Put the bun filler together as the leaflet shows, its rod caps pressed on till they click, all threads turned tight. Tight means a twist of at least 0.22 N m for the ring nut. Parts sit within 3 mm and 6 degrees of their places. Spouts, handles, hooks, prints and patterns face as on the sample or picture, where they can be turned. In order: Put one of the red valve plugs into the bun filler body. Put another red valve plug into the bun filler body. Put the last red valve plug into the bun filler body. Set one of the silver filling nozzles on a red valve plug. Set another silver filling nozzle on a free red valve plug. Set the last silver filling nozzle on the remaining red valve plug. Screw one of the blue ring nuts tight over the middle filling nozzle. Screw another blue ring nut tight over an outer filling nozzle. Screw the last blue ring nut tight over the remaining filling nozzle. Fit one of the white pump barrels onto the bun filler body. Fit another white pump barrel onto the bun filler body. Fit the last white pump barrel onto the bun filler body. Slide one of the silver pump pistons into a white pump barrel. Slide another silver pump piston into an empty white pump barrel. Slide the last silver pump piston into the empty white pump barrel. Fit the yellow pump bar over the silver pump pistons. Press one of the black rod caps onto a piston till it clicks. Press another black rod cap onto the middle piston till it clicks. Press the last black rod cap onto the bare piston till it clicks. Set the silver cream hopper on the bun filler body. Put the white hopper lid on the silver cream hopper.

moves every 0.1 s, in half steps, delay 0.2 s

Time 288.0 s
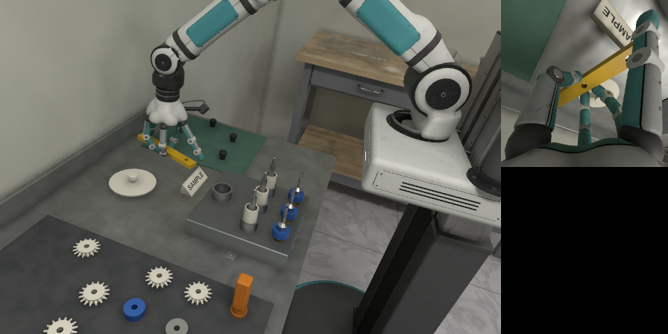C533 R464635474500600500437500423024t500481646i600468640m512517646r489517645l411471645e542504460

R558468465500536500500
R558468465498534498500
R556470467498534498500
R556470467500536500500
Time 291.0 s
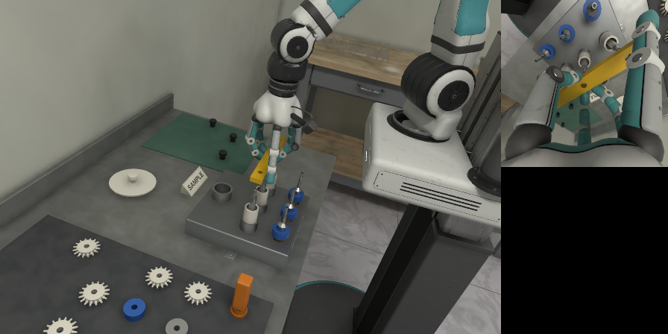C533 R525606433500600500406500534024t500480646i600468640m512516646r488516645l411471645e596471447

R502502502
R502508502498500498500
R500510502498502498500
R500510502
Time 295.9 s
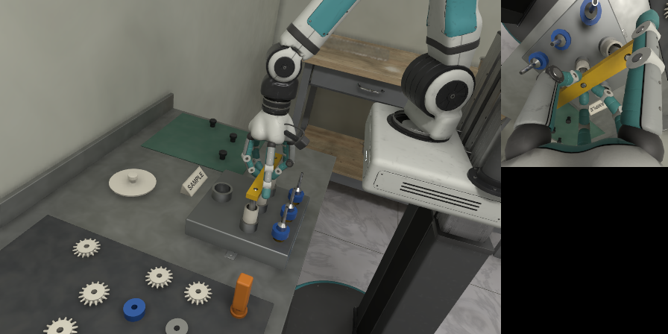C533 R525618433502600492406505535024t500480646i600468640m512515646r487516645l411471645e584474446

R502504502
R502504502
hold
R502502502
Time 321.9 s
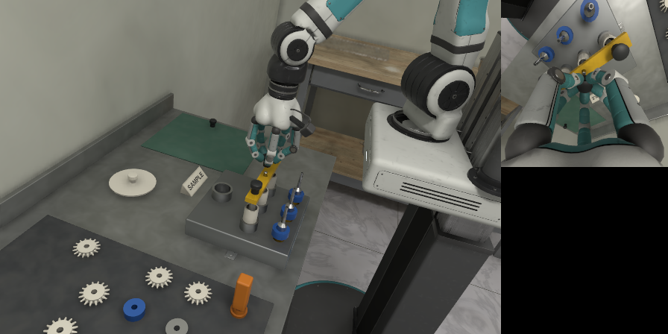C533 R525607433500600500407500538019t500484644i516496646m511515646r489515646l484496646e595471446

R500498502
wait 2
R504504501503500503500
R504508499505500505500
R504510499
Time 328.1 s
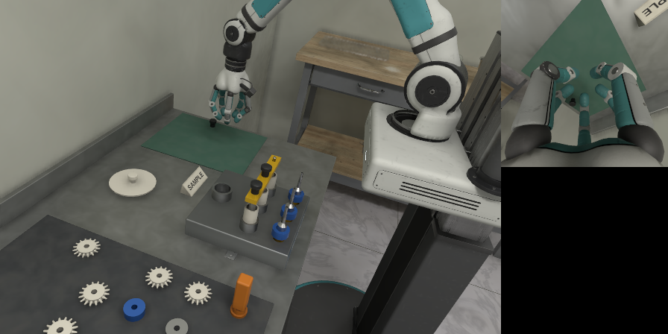C533 R498627522500600500408500538039t500473646i526492647m516522647r484522647l474492647e561492481

R470526605
R470526603
R470524597
R475522588500500500500
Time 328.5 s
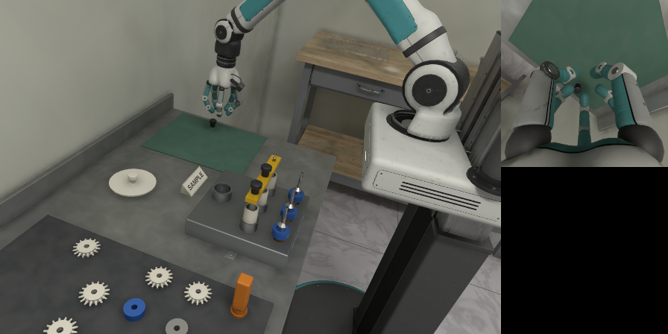C533 R491633545500600500408500538039t500473646i526492647m516522647r484522647l474492647e555506493

R483522563
R491522535
R497512513
hold
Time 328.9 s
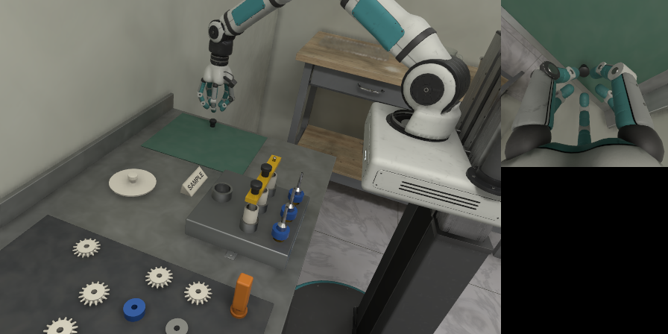C533 R488638557500600499407501538039t500473646i526492647m516522647r484522647l474492647e552518501

hold
hold
hold
hold
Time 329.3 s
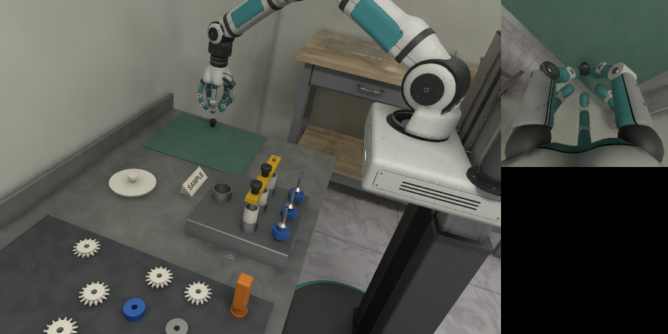C533 R487638557500600500408500538039t500473646i526492647m516522647r484522647l474492647e551518501

R502498498
R501498496
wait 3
R502514500
R502534500
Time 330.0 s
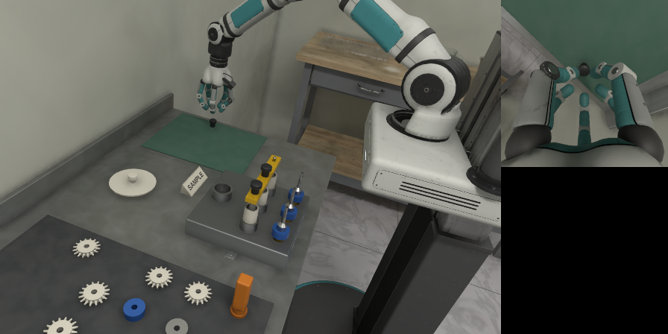C533 R487638556500600500408500538039t500473646i526492647m516522647r484522647l474492647e551518501

R504548499
R502548500
R502538500
R502524498
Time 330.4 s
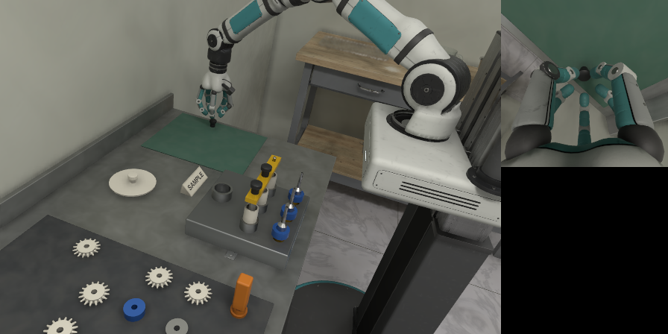C533 R487647556500600500408500538039t500473646i526492647m516522647r484522647l474492647e549524503

R502510500
hold
hold
R502498498t500501500i498500500m499499500r502498500l502500500
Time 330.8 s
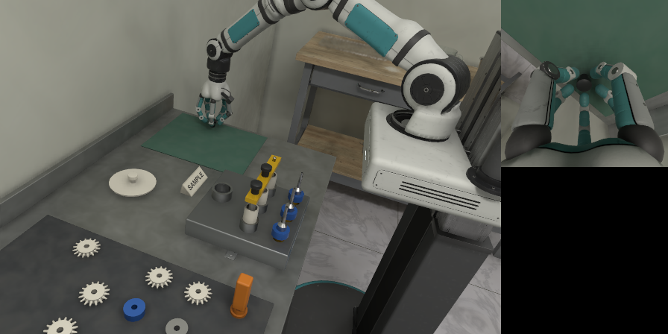C533 R487651556500600500408500538039t500473646i526492647m516522647r484522647l474492647e549526504

Rt500504500i495501500m497496500r503496500l505501500
Rr503495500
Rt500504500i495502500m497496500r503495500l505502500
Rt500504500i495502500m497496500r504495500l505502500
Rt500504500i495502500m497496500r504495500l505502500
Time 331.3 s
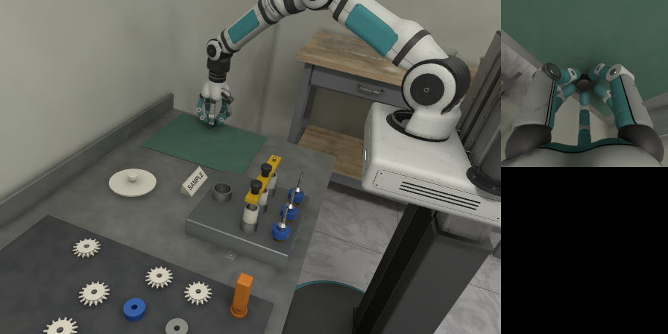C533 R487651556500600500408500538029t500477646i521493647m513518647r487518647l479493647e549526503

Rt500504501i495502500m497496500r504495500l505502500
Rt500503500i499500499r501499499l501500499
Rt500514491i478507486m487482487r514481485l521507486
R502500500t500528479i461513466m477468467r524467465l538513466
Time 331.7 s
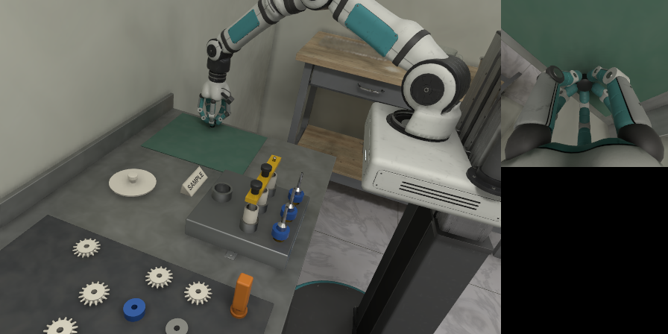C533 R487651556500600500408500538023t500480647i519494648m512516648r489515648l482494648e549526503

Rt500536468i453515448m472461448r529460447l546515449
Rt500535470i454515451m472462451r528461449l546515451
Rr528461450
Rt500534472i455514453m473462452l546514452
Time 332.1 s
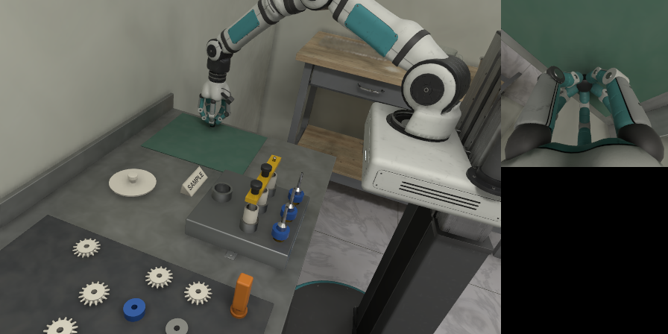C533 R487651556500600500408500538018t500483645i516495645m510514645r490514646l483495645e549526503

hold
R502494498
R503480495
R506464488
R516456464
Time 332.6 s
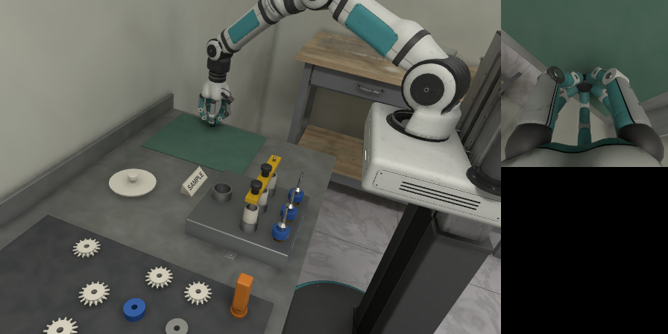C533 R488650556500600500408500538018t500483645i516495645m510514646r490514646l483495645e549525503

R528458434
R536460414
R539462407
R539464409
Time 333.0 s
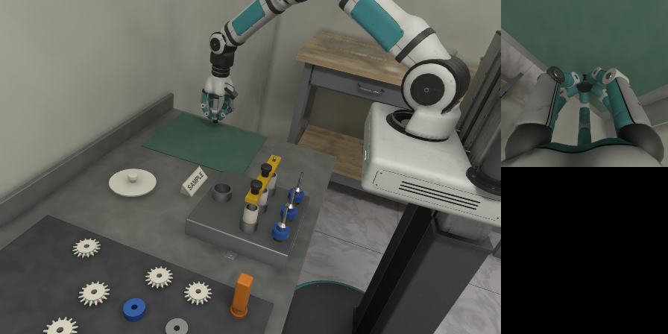C533 R492642546500600500408500538018t500483645i516495645m510514646r490514646l483495645e553511496

R539462409
R539462409
R539462409
R539464409
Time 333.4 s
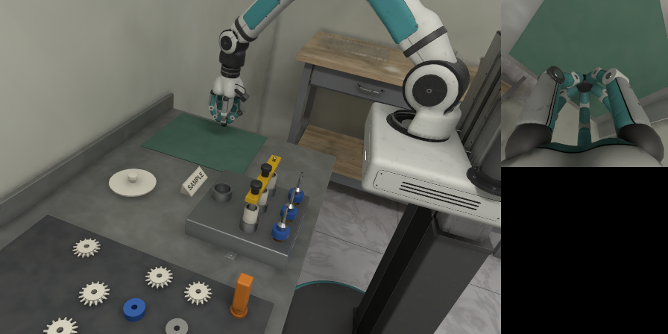C533 R501633524500600500408500538018t500483645i516495645m510514646r490514646l483495645e559496485

R539464409
R541462409
R539462409
R539464409
